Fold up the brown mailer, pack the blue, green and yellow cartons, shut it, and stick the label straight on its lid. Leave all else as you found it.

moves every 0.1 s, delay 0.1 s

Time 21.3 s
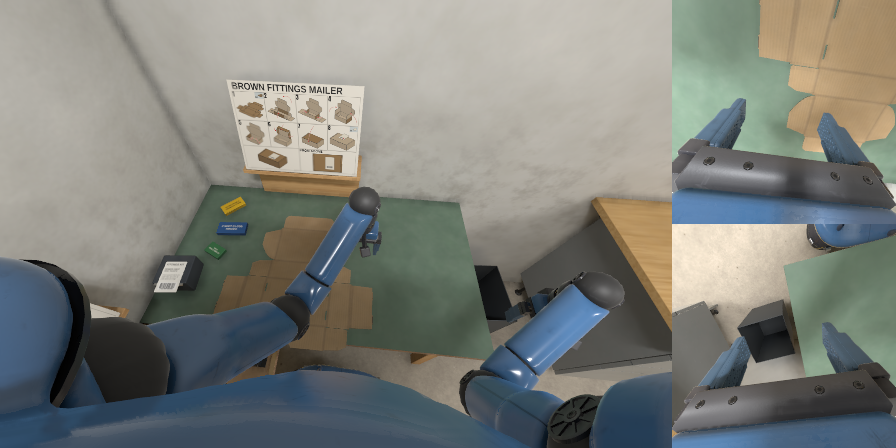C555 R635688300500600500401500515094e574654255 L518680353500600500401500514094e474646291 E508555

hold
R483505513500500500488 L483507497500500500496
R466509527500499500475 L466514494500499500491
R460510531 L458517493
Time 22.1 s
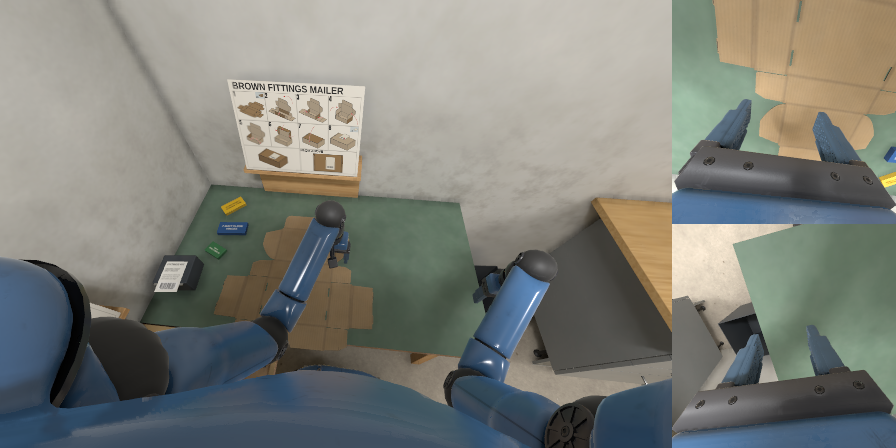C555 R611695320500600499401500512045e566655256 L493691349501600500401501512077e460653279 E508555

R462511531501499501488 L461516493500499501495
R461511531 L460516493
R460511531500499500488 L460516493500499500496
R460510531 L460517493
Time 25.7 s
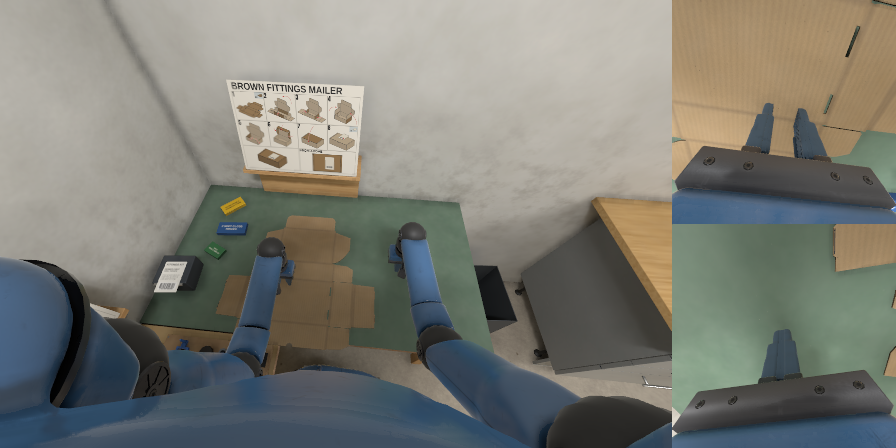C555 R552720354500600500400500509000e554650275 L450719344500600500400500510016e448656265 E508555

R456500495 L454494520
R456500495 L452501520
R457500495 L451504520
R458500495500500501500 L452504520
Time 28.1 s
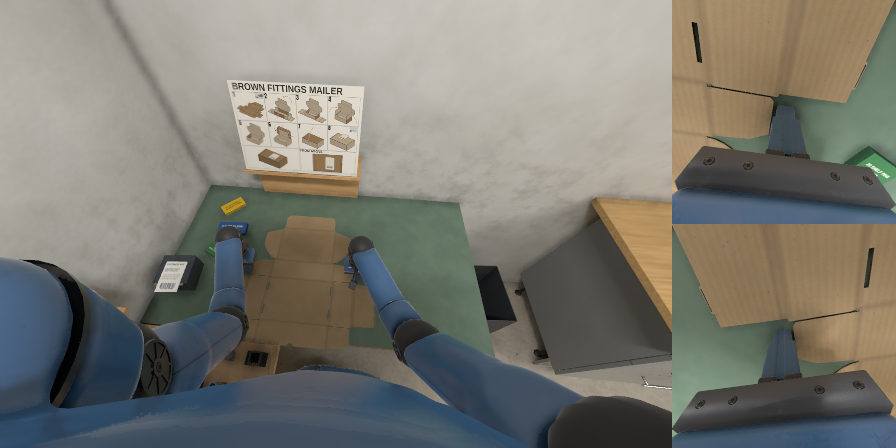C555 R519732350500600500400500509000e543647279 L416732360499600500400499509000e439651287 E508555

R493492500 L507493498
R496484500 L505486499
R493479501 L508481498
R492481500 L508481498
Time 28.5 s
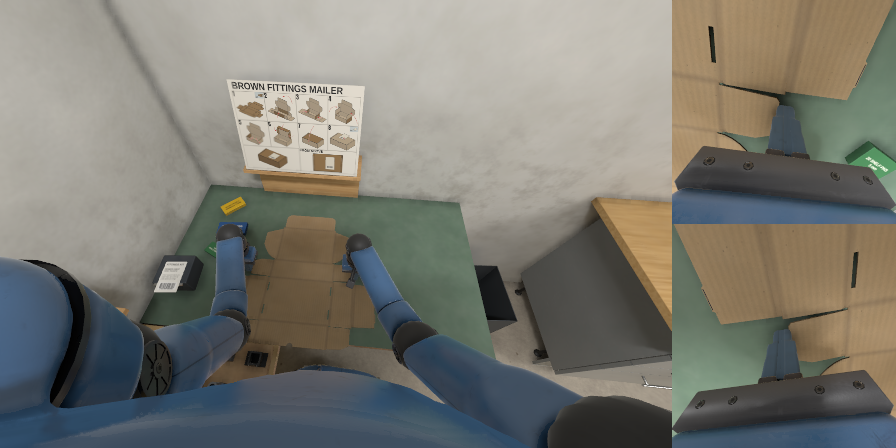C555 R518726350501600500400501509000e542648277 L418726359499600500400499509000e440652284 E508555

R499492500 L501493499
R507506500 L493507500
R508517500500500503500 L491517501500500498500
R504521500500500505500 L495521501499500495500
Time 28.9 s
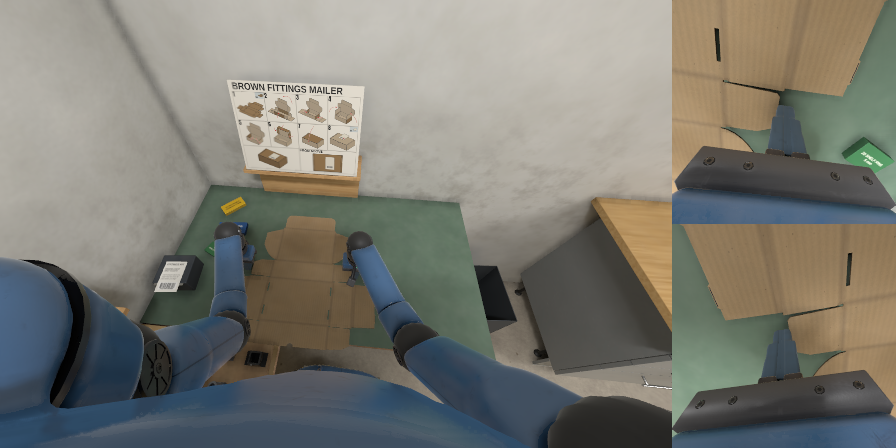C555 R519728350499600500400499509000e544648277 L416728359501600500400501509000e439651285 E508555

R498511500501500508500 L503511500499500491500
R493498501502500512500 L507497499499500488500
R492489500502500514500 L509488499499500486500
R490483500502500516500 L511484498499500485500
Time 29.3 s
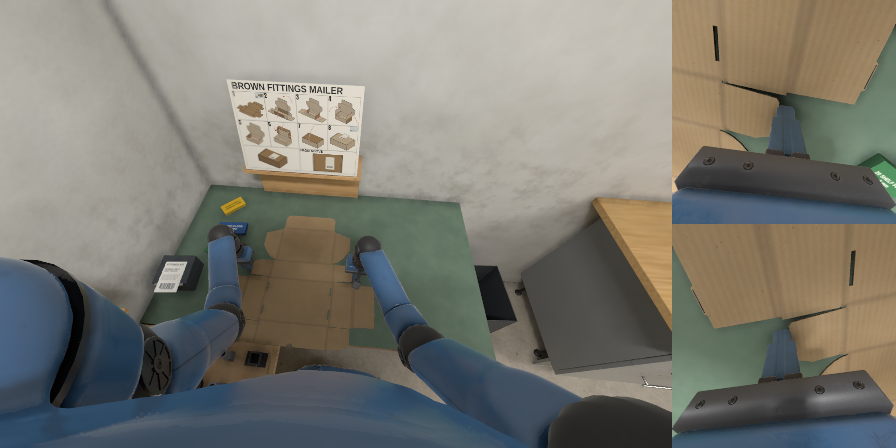C555 R518729350483598502402483509000e547649275 L418728359517598498402517509000e436649289 E508555

R485482501501500517500 L516483497499500484500
R479484501501499516500 L522485497498500484500
R471486502501499514500 L529488496498501486500
R467488503501500510500 L532489497499500489500
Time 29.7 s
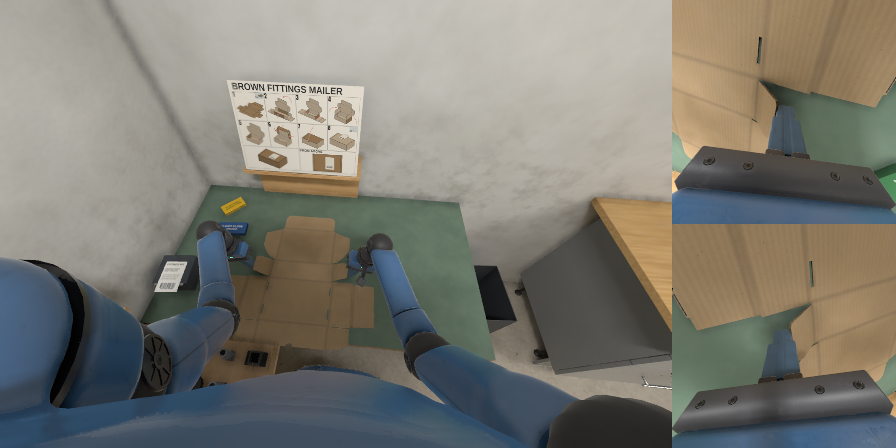C555 R509721351461592504408461508000e548651273 L426721359538592497408538508000e434649289 E508555

R468491503500500504500 L531492497499500495500
R472496502500500498500 L528496497500500502500
R475503501500500495500 L526503497500500505500
R476508501499500494500 L524509497501500506500
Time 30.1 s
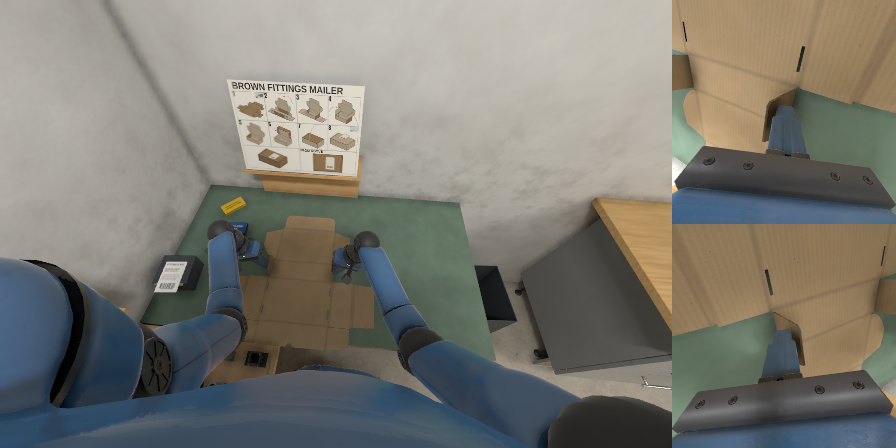C555 R497720352461592504408461508000e544649276 L439720358538592496408539508000e440651285 E508555

R481514501499500493500 L519514498501500506500
R486517502500500493500 L514518499500500506500
R491518501500500494500 L509518500500500507500
R495516501499500494500 L505516499501500507500
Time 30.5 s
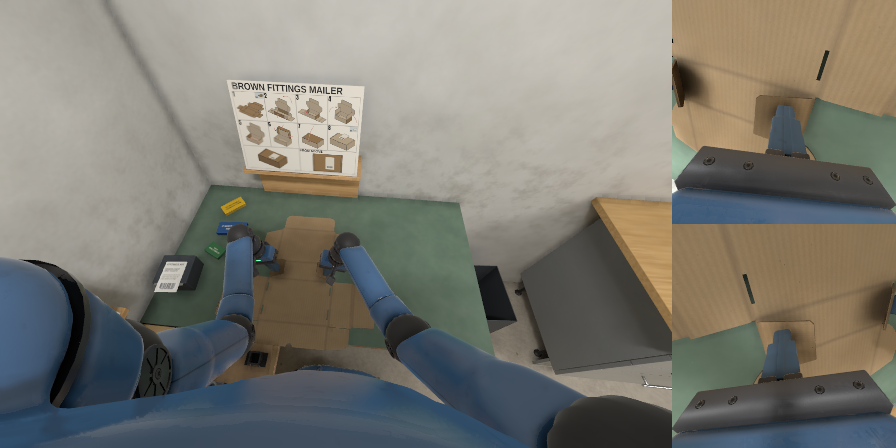C555 R490727353471596503405471508000e537645282 L445727357529596497405529508000e444653282 E508555

R498512500499500494500 L502512499501500506500
R500505500500500495500 L500506499500500504500
R504493499500500496500 L497493499500500503500
R507480498500500498510 L493480499500500503500
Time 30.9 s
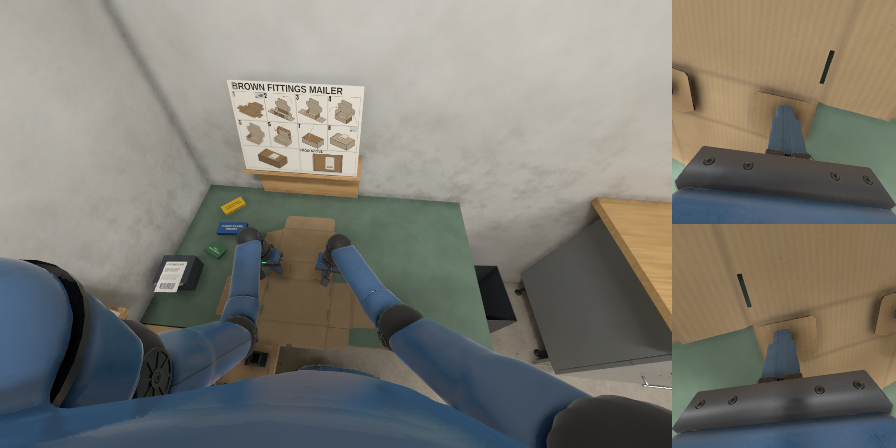C555 R490728353478598502403478509000e535643284 L445728357522598498403522508000e445653281 E508555

R505472498500500498506 L495463497501500504500
R502469498499500498523 L499455490501500505500
R502469498499500494500 L506468473500500505500
R506471498499500489540 L512488459500500505500
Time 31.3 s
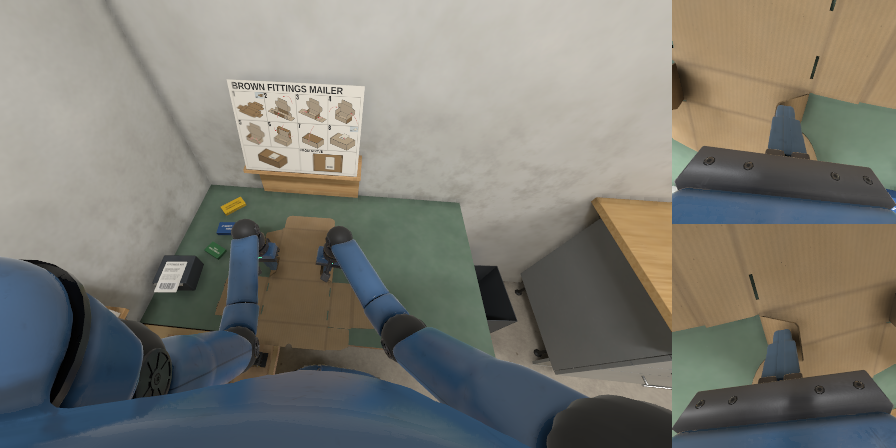C555 R492715352484599501402484509004e536645280 L445713351515599499401515509000e446655272 E508555

R512477501499500487540 L514503452500501505500
R517486504499500488500 L515512450500501505500
R512493504499500493500 L515515450500500505500
L515515451500500505500
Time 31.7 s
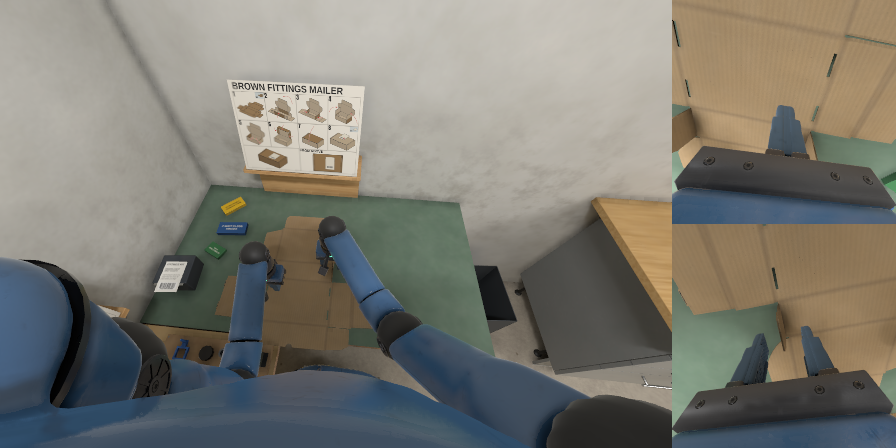C555 R497708353499600500400499509044e534644282 L451716330507600500401507509000e449657250 E508555

R501500500500500499500 L515513455500500505500
L512511461500500505500
L506507477500500503500
hold
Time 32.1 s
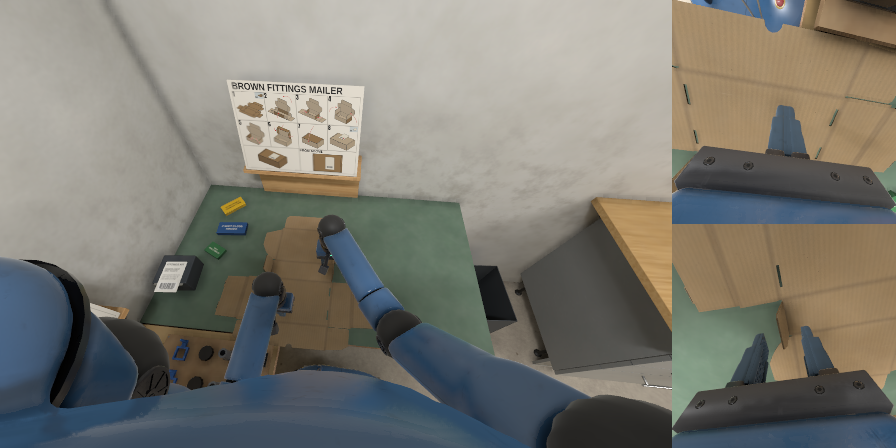C555 R497708353500600500400500509044e534644282 L456721314499600500400499509000e446654235 E508555

L500500500
hold
R500503500
R499518499
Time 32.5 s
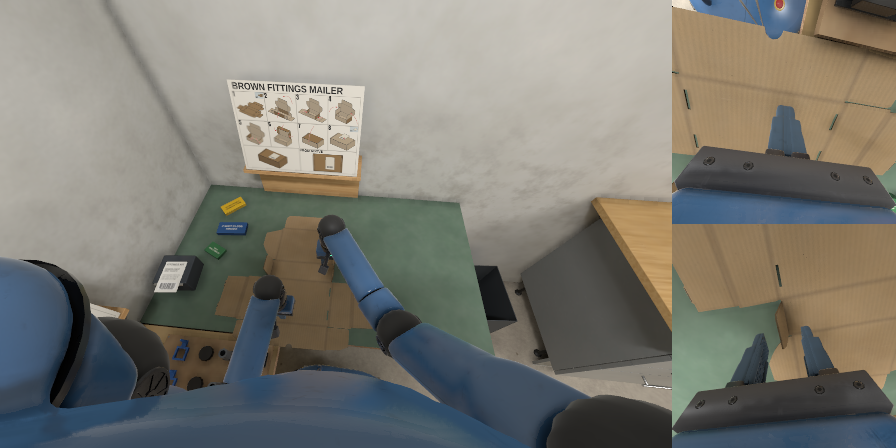C555 R497709353500600500400500509044e534644282 L456721313500600500400500509000e446654234 E508555

R498534499500500500486
R499537499
R499531500
R500518500
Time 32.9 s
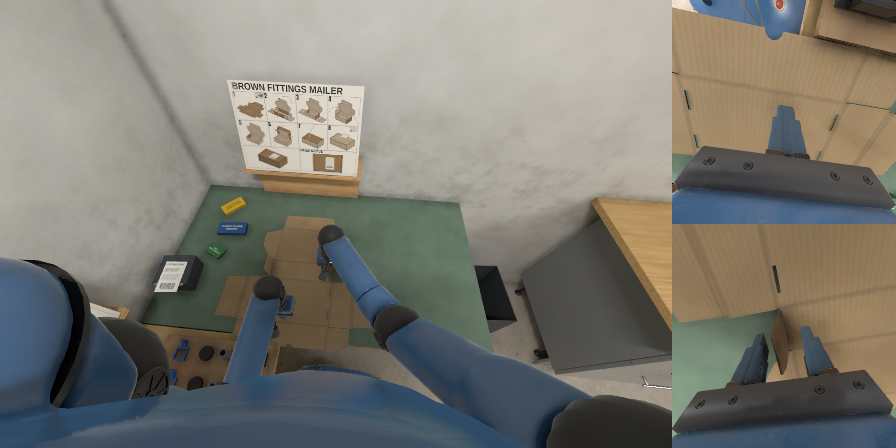C555 R497724353500600500400500509039e532641285 L456721313500600500400500509000e446654235 E508555

R500505500
hold
R500500499500500501470
hold
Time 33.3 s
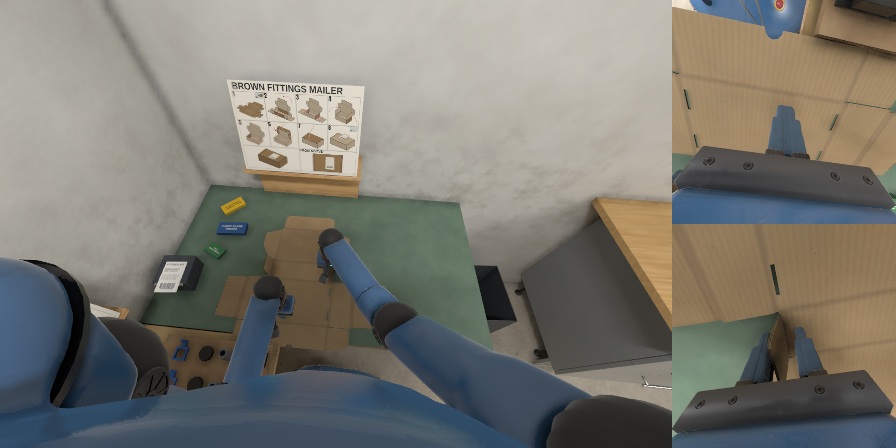C555 R497725353500600500400500509016e532641286 L456721313500600500400500509000e446654235 E508555

hold
hold
R502499500
R509499501
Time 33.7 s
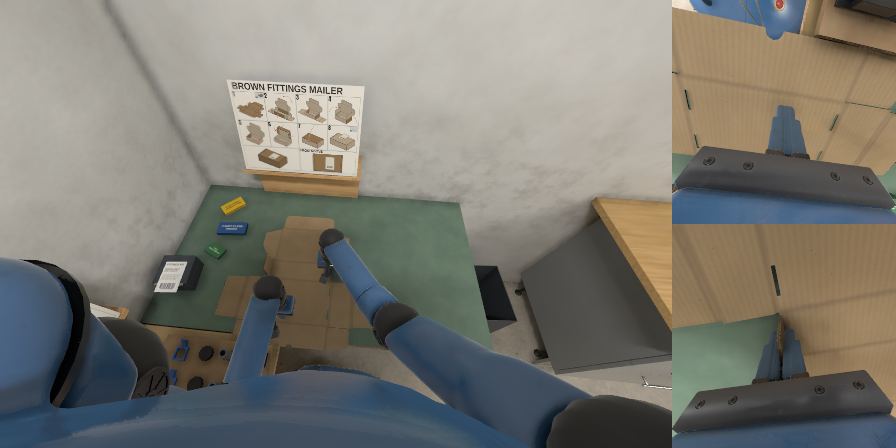C555 R497725353499600500400499509007e532641285 L456721313500600500400500509000e446654235 E508555

R518499503
R530499504
R539500504
R544500505
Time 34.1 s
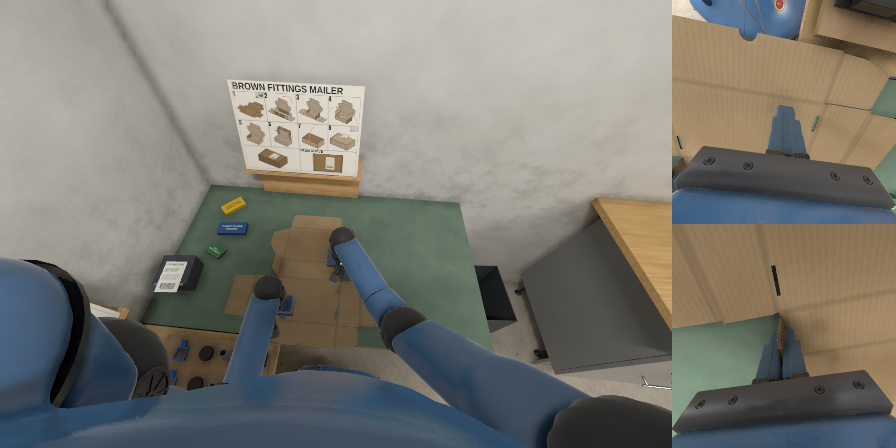C555 R509725354499600500400499509007e538644283 L456721313500600500400500509000e446654235 E508555

R547500506500500499500
R547500506
R546500506
R542499505
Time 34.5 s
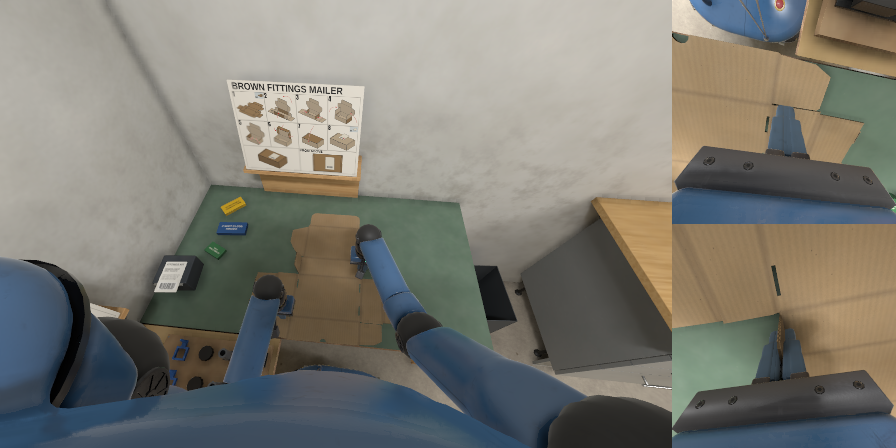C555 R530725357499600500400499509007e546646281 L456721313500600500400500509000e446654235 E508555

R536500504
R527500503
R517499502500500499513
R508499501
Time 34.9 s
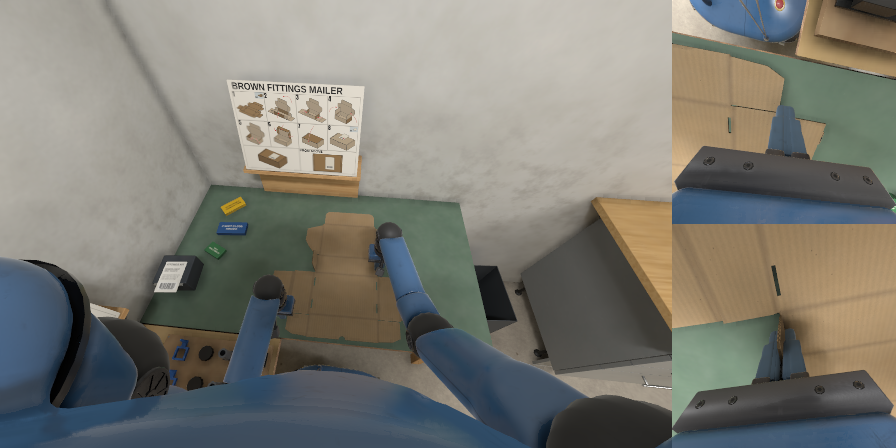C555 R542725358500600500400500509007e551647281 L456721313500600500400500509000e446654235 E508555

hold
hold
hold
hold
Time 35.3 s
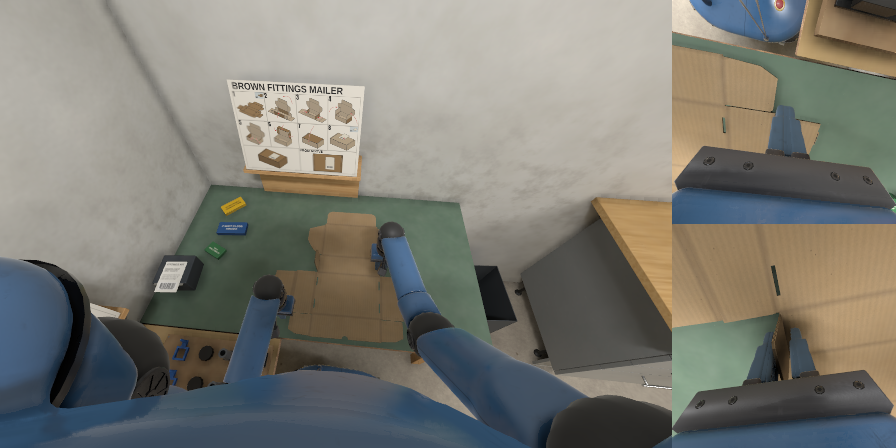C555 R543725359500600500400500509020e551647282 L456721313500600500400500509000e446654235 E508555

R500498499
R499486493
R499475484
R500476469
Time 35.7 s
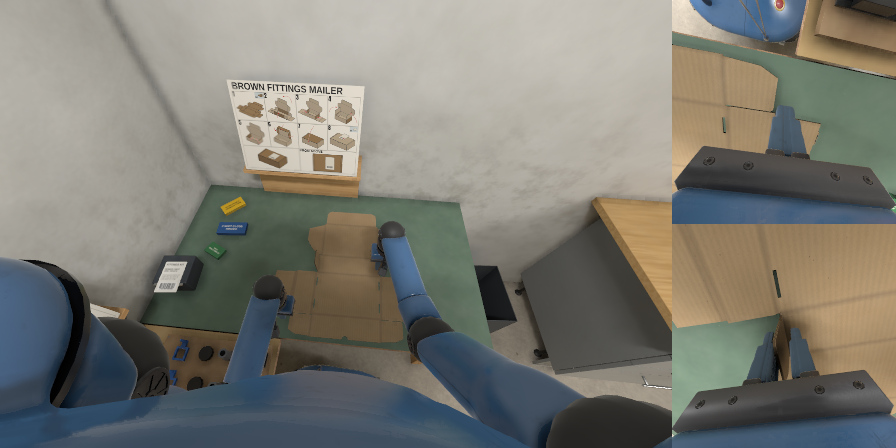C555 R543719355500600500400500509020e551649276 L456721313500600500400500509000e446654234 E508555

R503483455500500500497
R510493450
R517502450500500500492
R521507451
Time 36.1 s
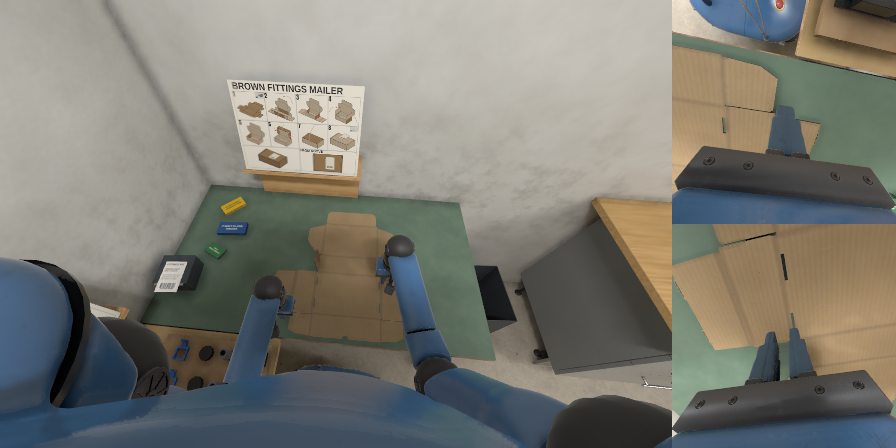C555 R547715335500600501400500509012e554655255 L456721314500600500400500509000e446654235 E508555

R522509452499500500496
R522510453
R522509454499500500495
R520508457
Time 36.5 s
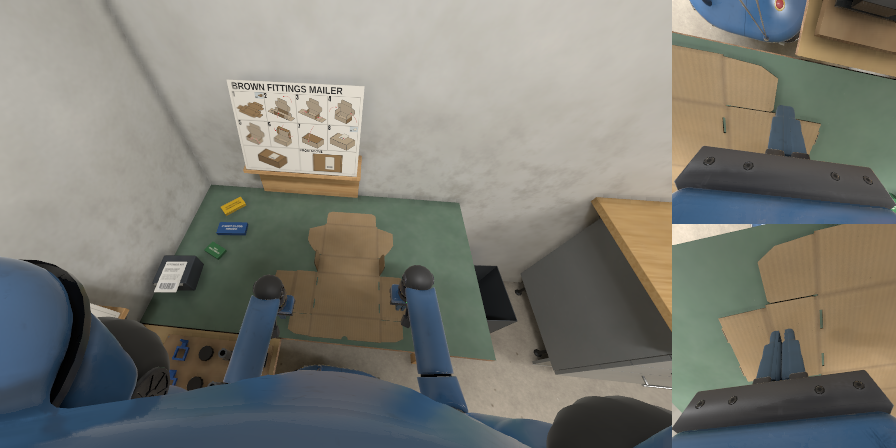C555 R556719314500600500400500509000e555656234 L456721313500600500400500509000e446654235 E508555

R517507463
R510504478
hold
hold
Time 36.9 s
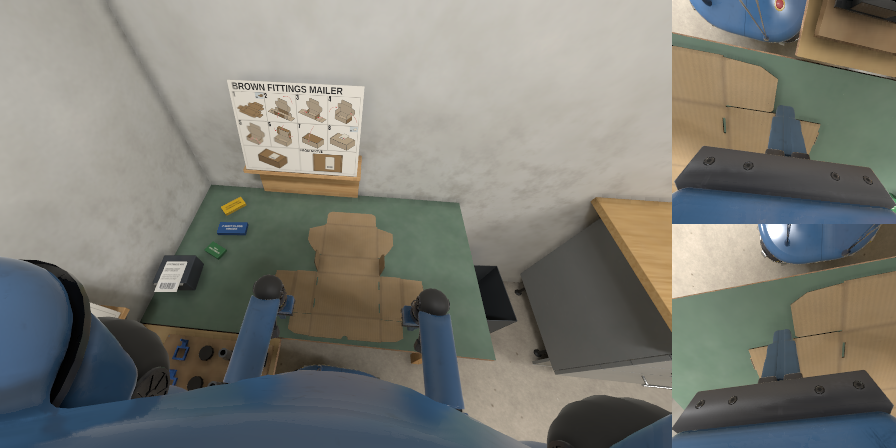C555 R561721304500600500400500509000e554655225 L456721314500600500400500509000e446654235 E508555

R500501501500500500500
hold
hold
R500499499
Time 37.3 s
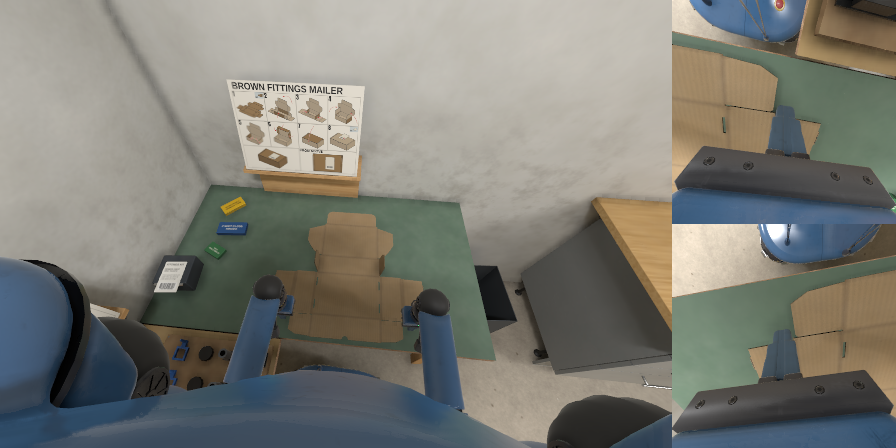C555 R561721304500600500400500508000e554655224 L456721313500600500400500509000e446654235 E508555

hold
R500507500 L500508499
R500521500 L500522498
R501525500 L500525498501499500500
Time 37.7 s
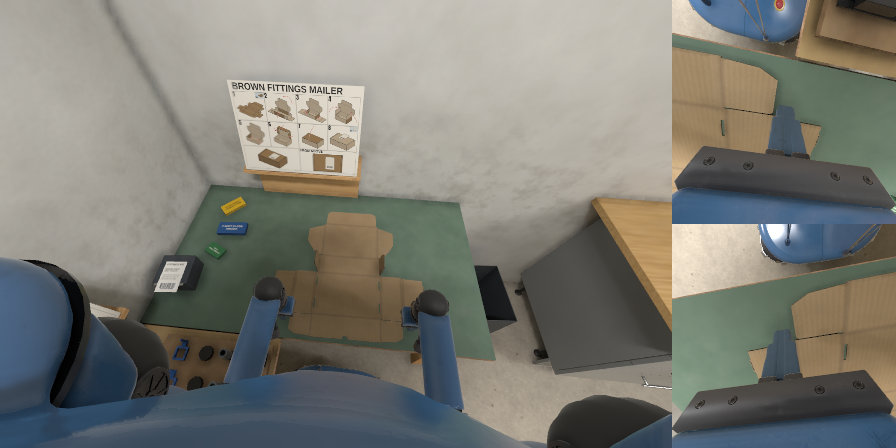C555 R561726304500600500400500509000e554655225 L456726313500600500400500509000e446654235 E508555

R501517500 L500517500
R500510500 L499510500
R500507500 L499507500
R499504500 L501504500
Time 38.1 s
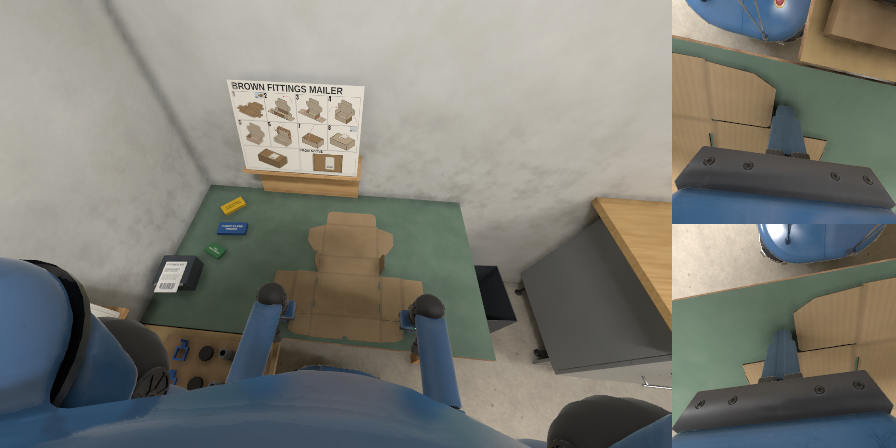C555 R561732304500600500400500509000e554656226 L456732313500600500400500508000e446654235 E508555

R498502501 L502503500
R496501501500500500500 L505502499
R493500501 L508501499
R493495501 L508496499
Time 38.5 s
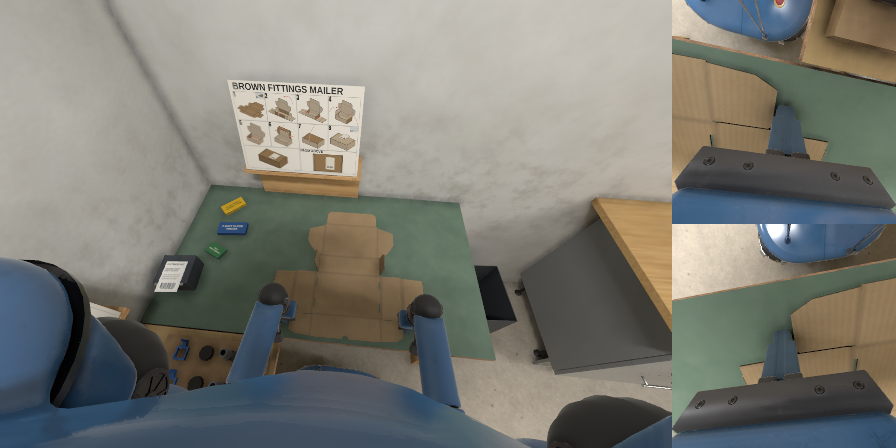C555 R560732304500600500400500508000e555656226 L458732313499600501400499508000e446654236 E508555

R496488500 L505489500500500499500
R495482500 L506482500
R492479500 L508479499
R496486500 L504486499
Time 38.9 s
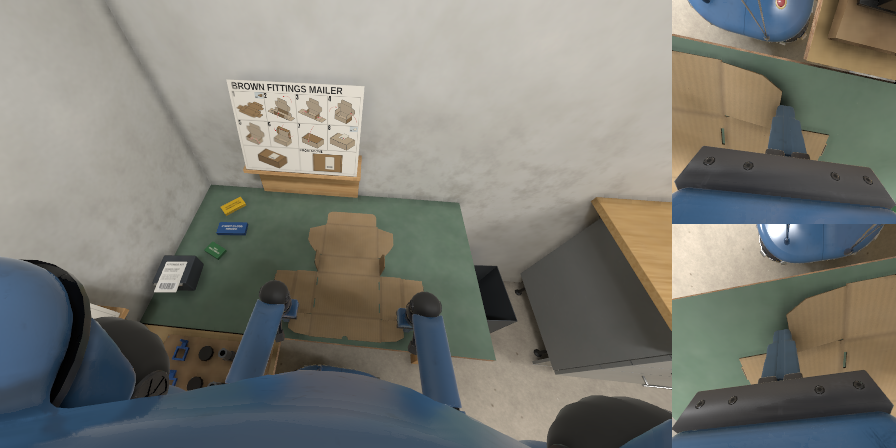C555 R558725304501600500400501509000e555655225 L459725313499600501400499508000e444654235 E508555

R505500499 L495500500
R509512500 L491512501500500498500
R507520500500500503500 L494520501499500497500
R501517500501500507500 L499517500499500494500
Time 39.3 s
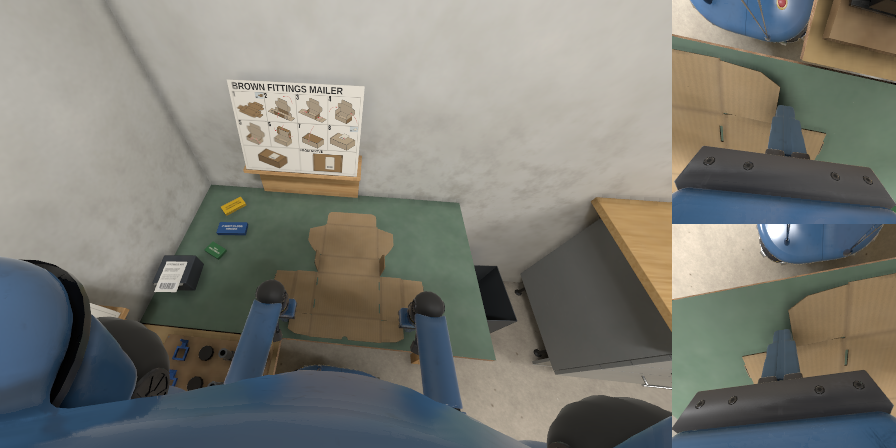C555 R560729304498600500400498509000e554655226 L457729313502600500400502508000e446654235 E508555

R495505501501500510500 L505504500500500490500
R492493501501500513500 L508492499499500486500
R491485500502500515500 L509486498498500485500
R487483500502500516500 L512483499499500484500
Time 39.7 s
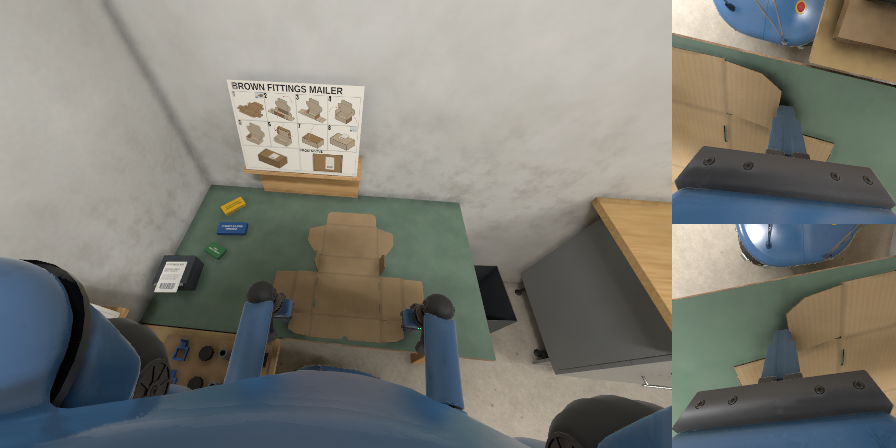C555 R558727304480598502402480509000e552656226 L459727313520598498402520508000e449654235 E508555

R482483500501500516500 L517483499499500484500
R475485501501500515500 L525485498499500485500
R468488502500499513500 L532488497499501487500
R468489503500499507500 L532489497499501493500
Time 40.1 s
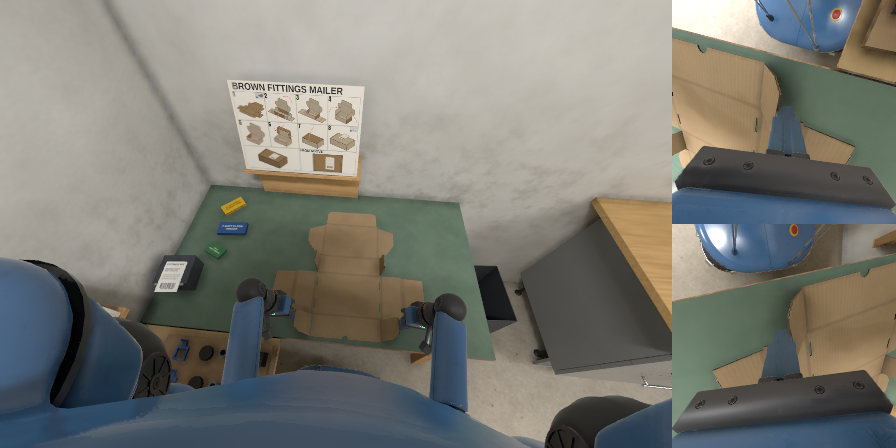C555 R549720305460591503409459508000e552656226 L469720312541591497409541508000e450654235 E508555

R471494502500500501500 L529493497500500499500
R473500501500500497500 L527500497500500503500
R475506501500500495500 L525506497500500505500
R478512502500500494500 L522511498501500506500
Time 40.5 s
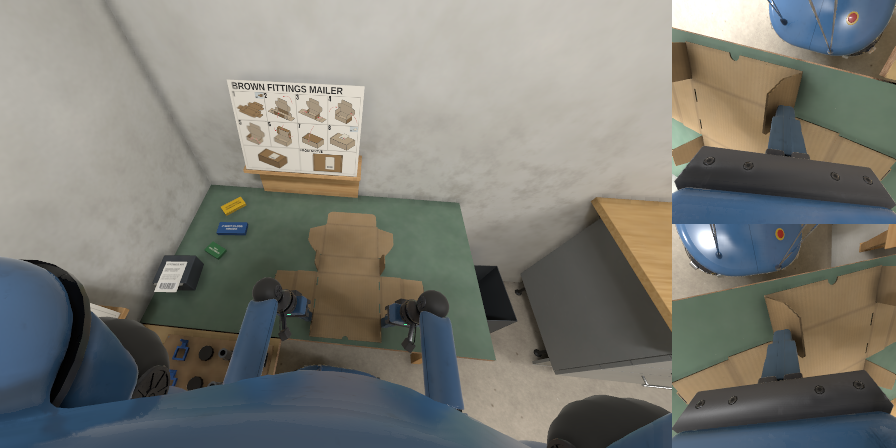C555 R536720306463593503408463508000e555655225 L481720311537593497408538508000e445654235 E508555

R483516502499500494500 L517516499501500506500
R489517502499500494500 L511518500500500506500
R494517501500500494500 L506517500500500507500
R497514500500500494500 L503514500501500506500
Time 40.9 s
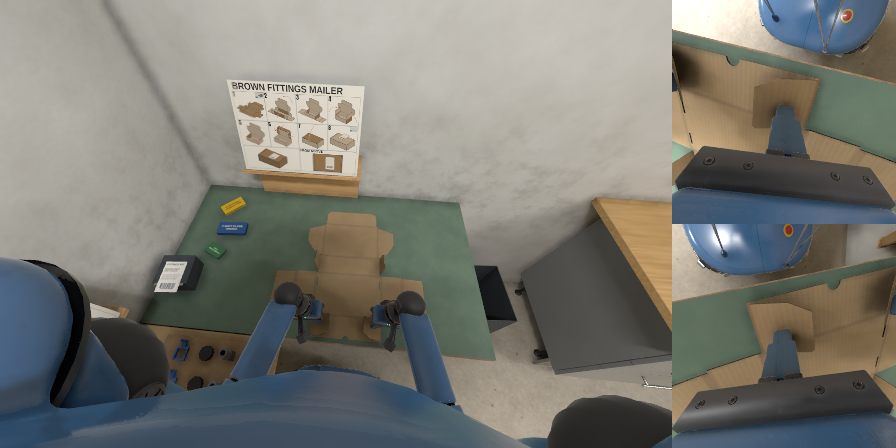C555 R531727306472596502404472508000e557656227 L487727310528596498404528508000e442655238 E508555

R499510499499500495500 L501510500501500505500
R502499500500500496500 L498499500500500504500
R506486500500500497500 L494486501500500503500
R502475503500499498510 L494472499500500503500
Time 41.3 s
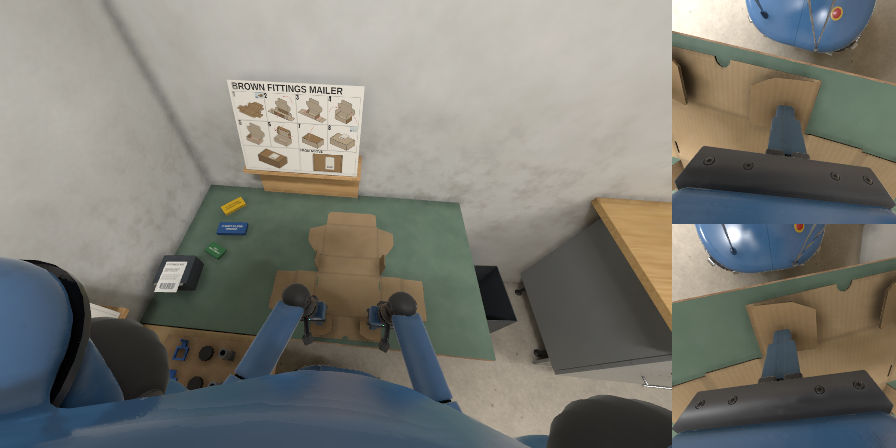C555 R532727306479598502403478508000e558656228 L486727310521598498403522509000e441655239 E508555

R494469507501496499506 L496461496501500505500
R486471513503487500519 L495459488501500507500
R480476518506474500500 L491463478500500507500
R476484522508466500526 L487477470500500507500
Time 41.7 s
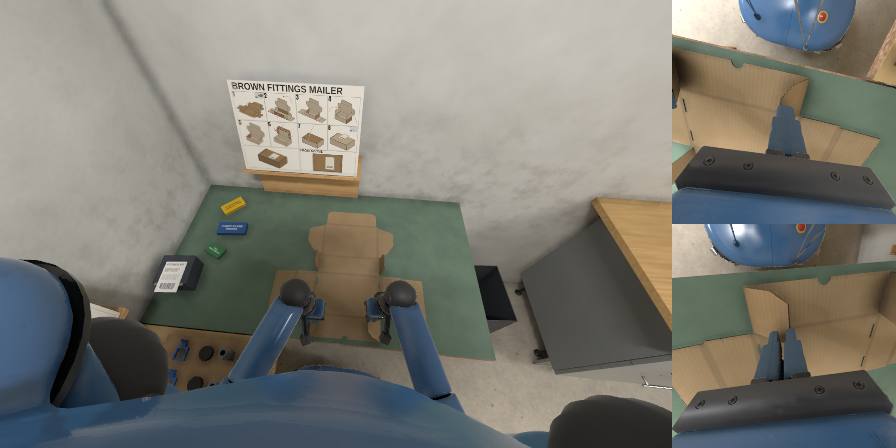C555 R526715312479598503403480486004e557656233 L483710305513599500401513508000e437654235 E508555

R475494525508463500500 L482496463500500507500
R474501527509463501540 L482516467500500506500
R474503527509463501532 L488533482500500506500
R475507526509463500534 L494539496500500505500
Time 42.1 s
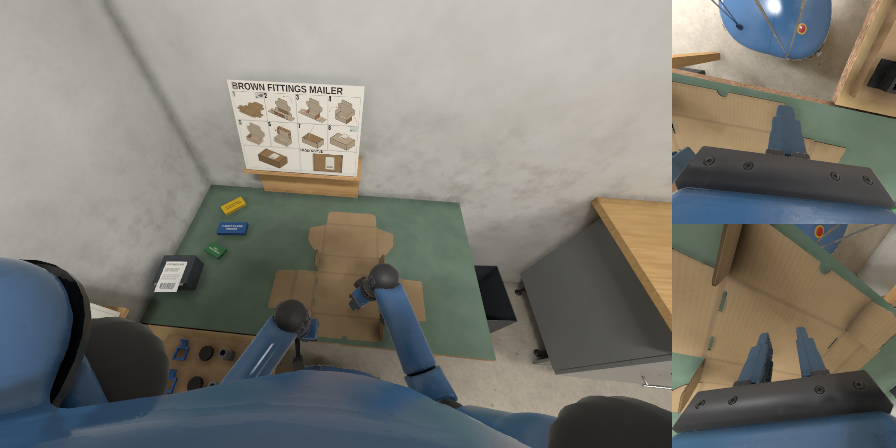C555 R515714324477597503427485433047e554657246 L477716293502600500400502508000e429650228 E508555

R475512525509463500500 L499536504
R477518522509463501522 L501526505500500501500
R479523517509463501500 L500511502
R483524511508470500505
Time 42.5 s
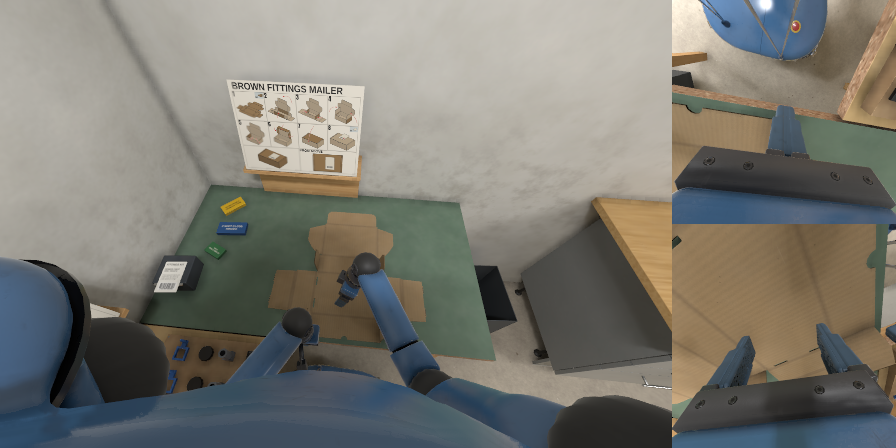C555 R504722333475597502476496403084e548655257 L476727294500600500400500508000e430651230 E508555

R489521505505483500500 L500499499
R494518502502493500500
R498515501
R500510500
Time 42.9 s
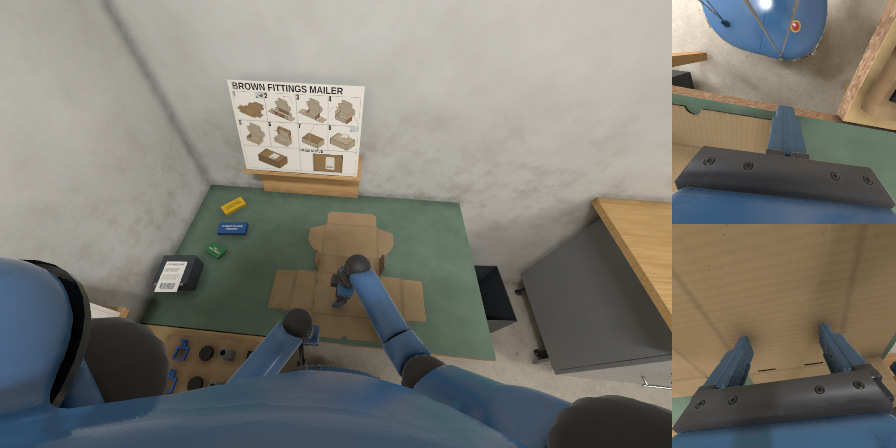C555 R501730335475597502492500400086e546653262 L476727294500600500400500508000e430651230 E508555

R501505500
hold
hold
hold
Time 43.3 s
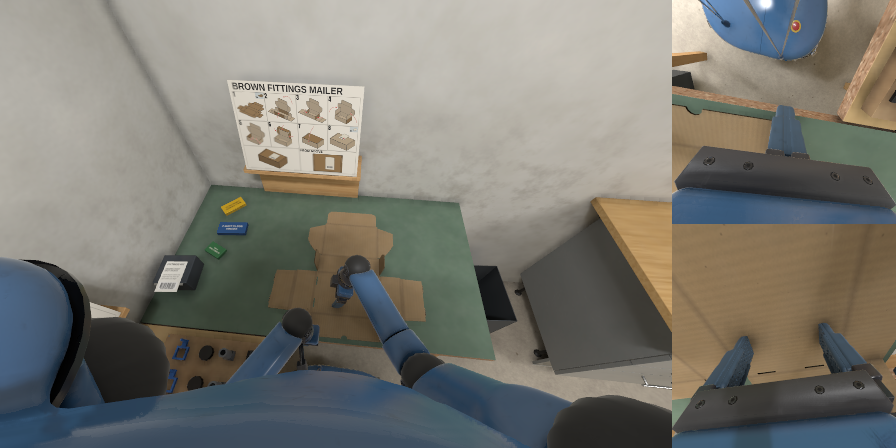C555 R501730335475597502492500400086e546653263 L476727294500600500400500508000e430651231 E508555

hold
L500500502
hold
hold
hold
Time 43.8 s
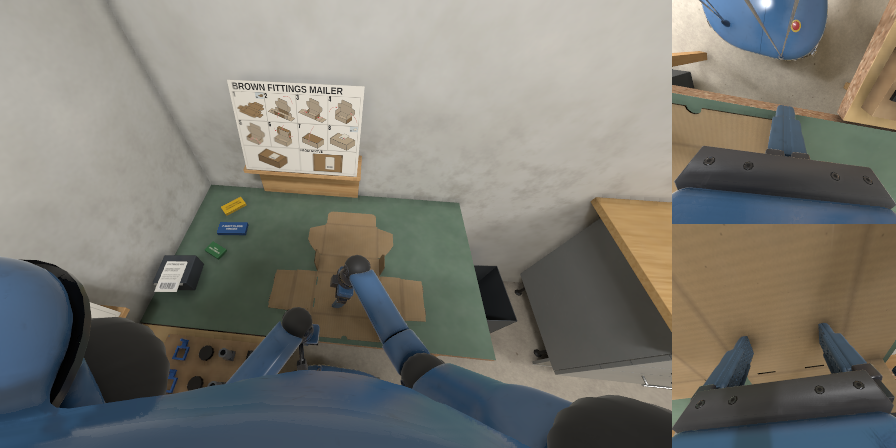C555 R501730335475597502492500400086e546653263 L476727294500600500400500508000e431651231 E508555

R501506500 L499490508
R501508500 L498480516500501500500
L500476520
L502476522
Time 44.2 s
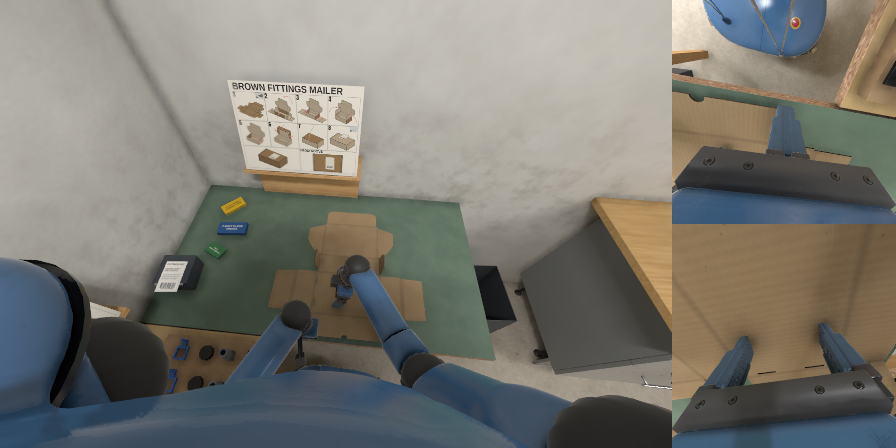C555 R501730336475597502492500400086e546653264 L475720300500600500400500509000e434652233 E508555

L503479529500500500500
L503483535
L504490539
L504498540
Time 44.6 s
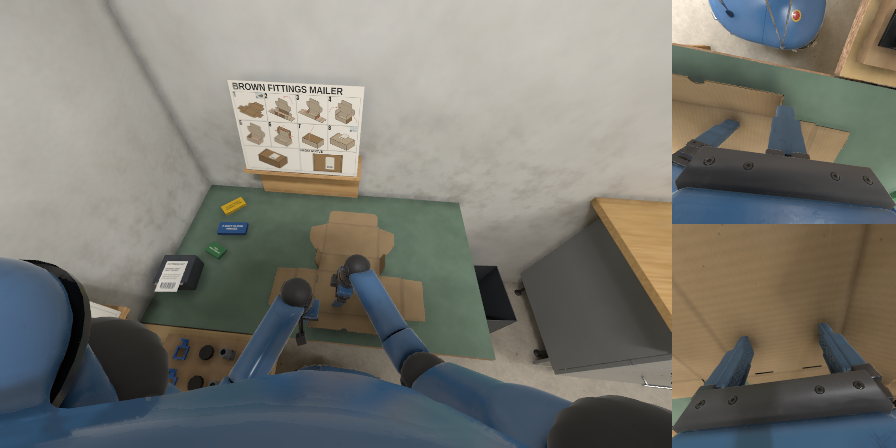C555 R501730336475597502491500400085e546653264 L477712312500600500400500509000e441655241 E508555

L503507538
L503510535
L502496531500500500500
L502479531
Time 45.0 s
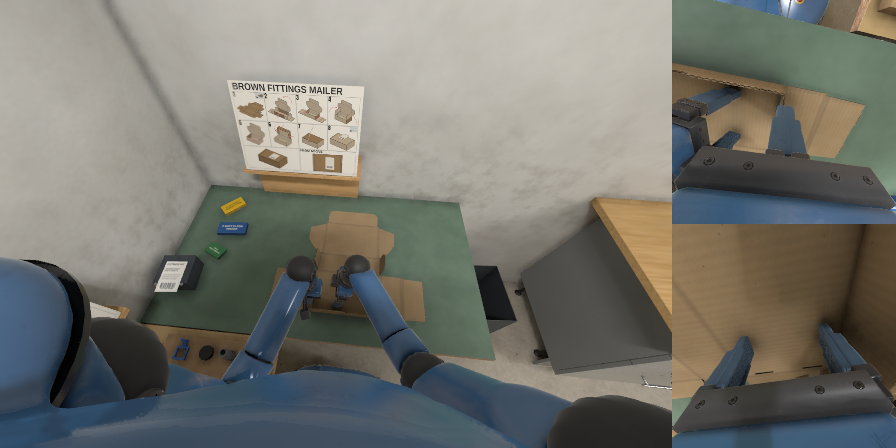C555 R501730336475597502491500400085e546653263 L478711327500600500400500509000e447657253 E508555

L504480538501500500500
L505490545
L504497549501500500500
L504499550502500500500
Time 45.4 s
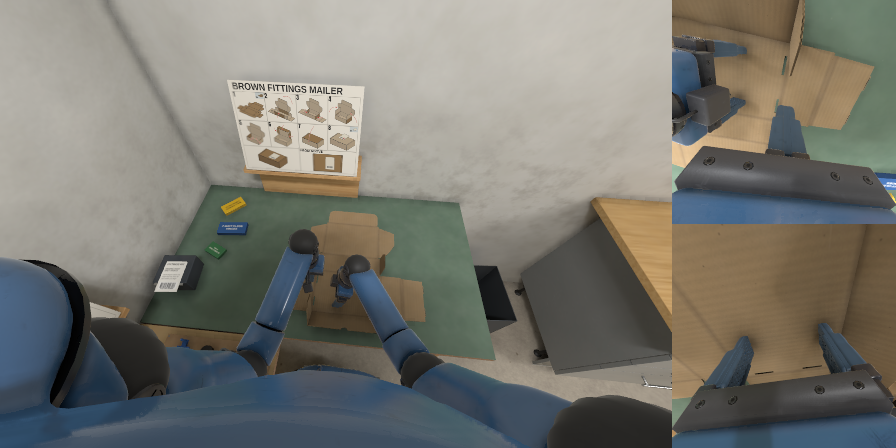C555 R501730336475597502491500400085e546653263 L480705345500600501400500509000e453656270 E508555

L505500550
L505501549501500500500
L504500549502500500500
L504502549
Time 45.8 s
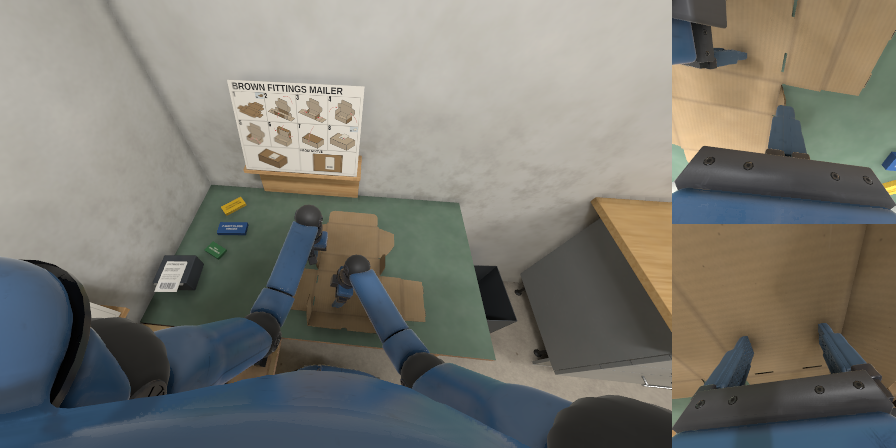C555 R501730336475597502491500400085e546653263 L482705367500600503400500509000e458650289 E508555

L504509545502500500500
L504518539
L502532523
L500542506502500500500
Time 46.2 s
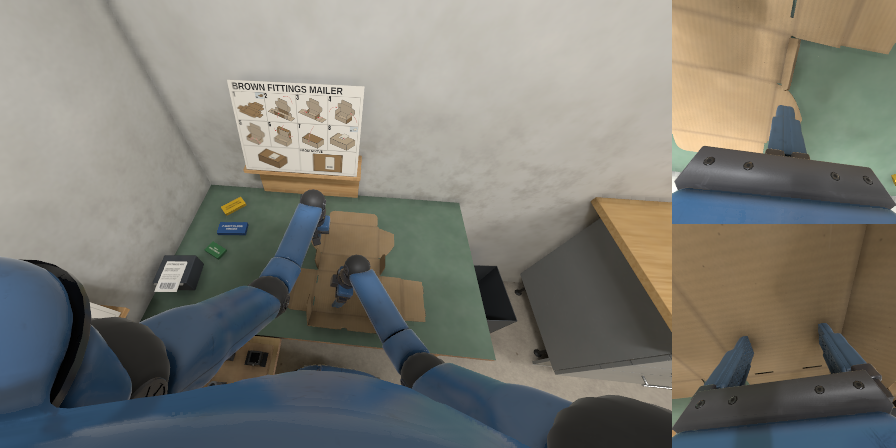C555 R501730335475597502491500400085e546653263 L483713383500600504400500509000e462642304 E508555

L500540497
L500529494502500499500
L499507492
L498488488
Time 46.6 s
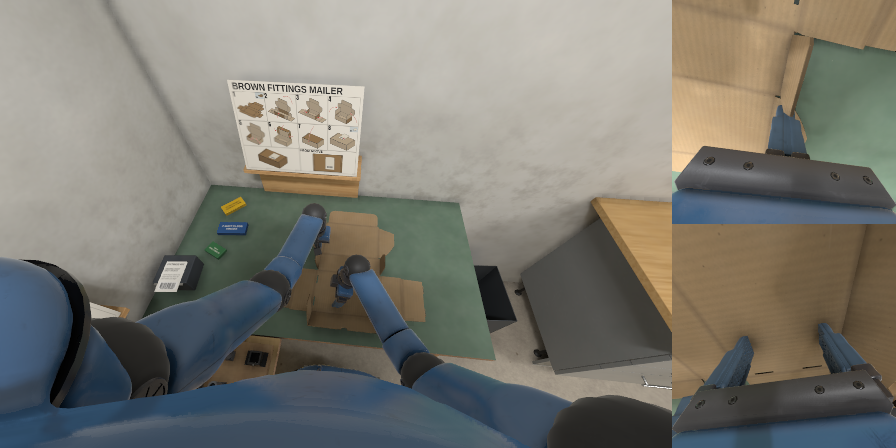C555 R501730336475597502491500400085e546653263 L483725380501600507400500509000e462643303 E508555

L499478483502500500500
L498476478504500500500
L497479473508500499500
L497483468511500499500
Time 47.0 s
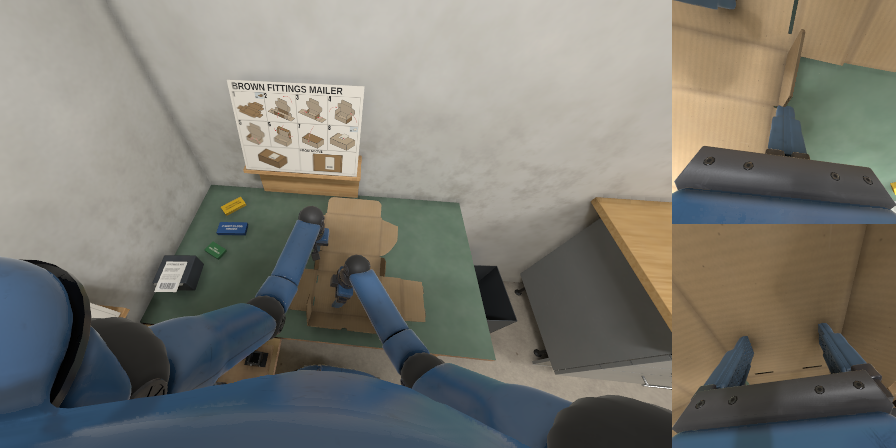C555 R501730335475597502491500400085e546653263 L482714372502599516400500509000e458651286 E508555

L497490463513500499500
L496497463513500499500
L497504468508500499500
L498508475
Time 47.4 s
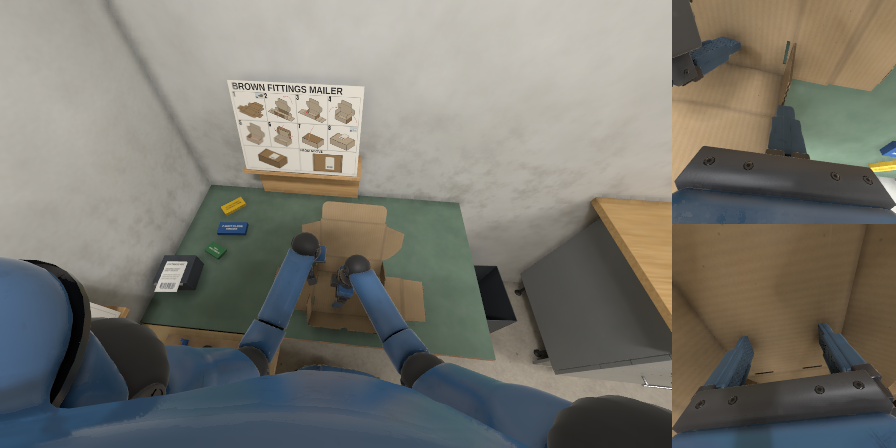C555 R501730336475597502491500400085e546653264 L481710357503594534400500509000e451656263 E508555

L498510481500500500500
L499511486
L499508491
hold
